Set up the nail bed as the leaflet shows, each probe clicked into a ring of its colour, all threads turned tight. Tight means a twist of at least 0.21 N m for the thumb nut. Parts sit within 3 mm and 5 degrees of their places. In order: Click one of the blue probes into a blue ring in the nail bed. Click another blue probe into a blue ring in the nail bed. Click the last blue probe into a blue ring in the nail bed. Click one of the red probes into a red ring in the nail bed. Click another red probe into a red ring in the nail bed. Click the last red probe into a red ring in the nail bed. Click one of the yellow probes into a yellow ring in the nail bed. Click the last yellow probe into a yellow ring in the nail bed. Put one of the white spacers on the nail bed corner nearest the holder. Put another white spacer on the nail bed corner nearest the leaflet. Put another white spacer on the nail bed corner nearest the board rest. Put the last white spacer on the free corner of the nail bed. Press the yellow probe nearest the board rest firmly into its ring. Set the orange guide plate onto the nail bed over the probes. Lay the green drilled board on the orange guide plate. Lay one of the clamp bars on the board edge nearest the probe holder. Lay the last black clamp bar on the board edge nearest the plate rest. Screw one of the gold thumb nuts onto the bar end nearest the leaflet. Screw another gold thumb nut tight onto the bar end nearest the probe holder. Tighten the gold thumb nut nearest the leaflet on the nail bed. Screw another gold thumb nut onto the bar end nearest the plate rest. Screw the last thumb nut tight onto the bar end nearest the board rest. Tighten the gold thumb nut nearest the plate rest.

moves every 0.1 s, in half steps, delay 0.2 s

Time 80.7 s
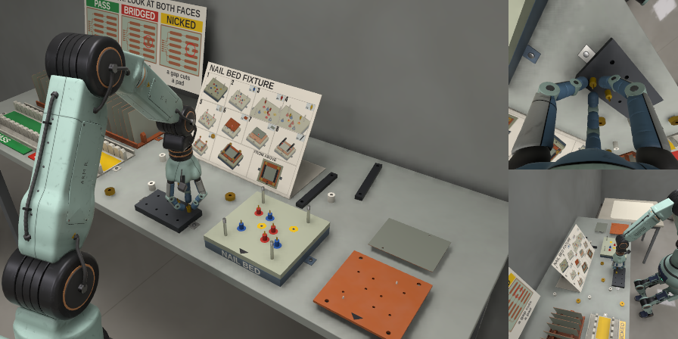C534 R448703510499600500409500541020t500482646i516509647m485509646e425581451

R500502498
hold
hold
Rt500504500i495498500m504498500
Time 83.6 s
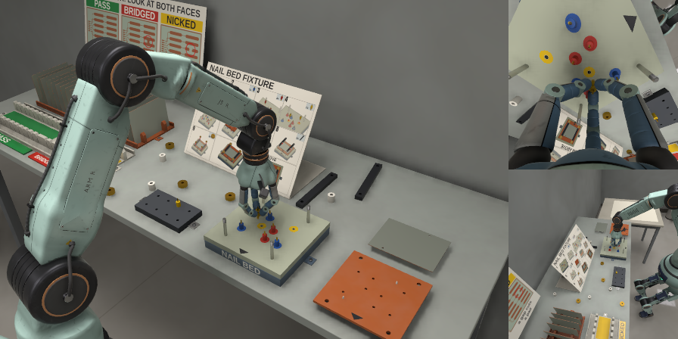C534 R496692488499600500405499532007t500488646i509506646m490506646e440581442

hold
hold
hold
hold
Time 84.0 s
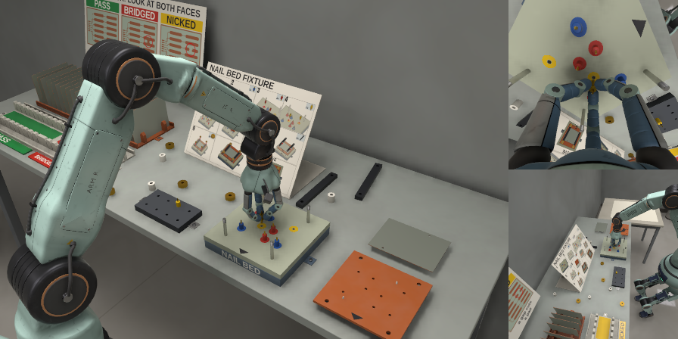C534 R497695487500600500405500532007t500488646i509506646m490506646e441582443

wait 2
R498504500499500496500t500514492i482490488m517490489
R498510500t500516491i481489487m519489487
R498514500499500496500
R500514500i481488486
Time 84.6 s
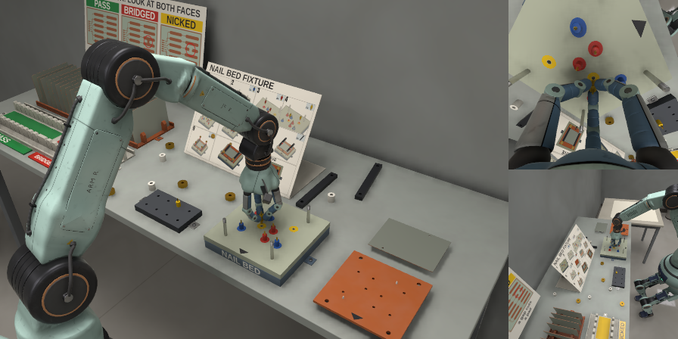C534 R496696487502600500405502532006t500489646i509506646m490506646e441582443

R500516500
R500518500
R500520500i481489487
R498522500
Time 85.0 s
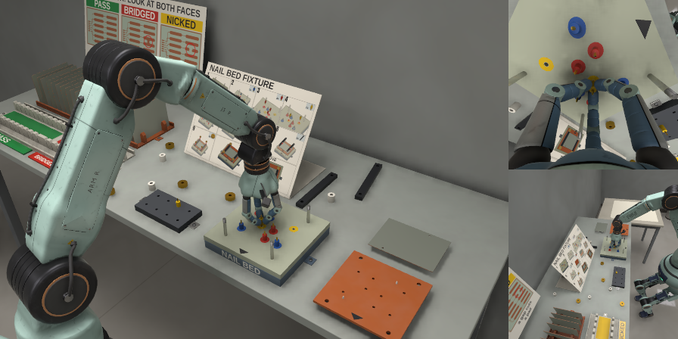C534 R497699487503600499405503532006t500489646i509505646m490506645e442582444

R498524500
R500522500
R500518500t500515491i480488486
R500512502
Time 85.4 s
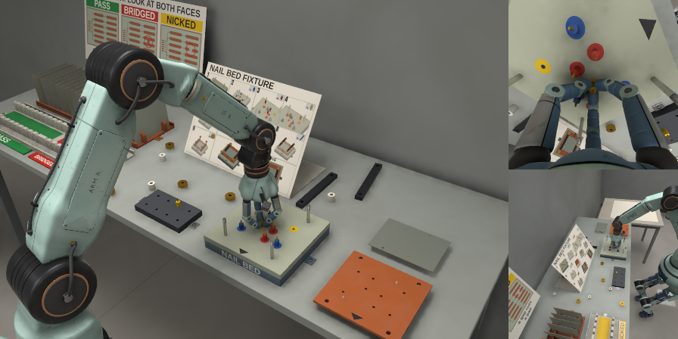C534 R497701487503600499405503532006t500489646i509505645m491505645e442583445

R500504502
R500498500
R500496500
hold
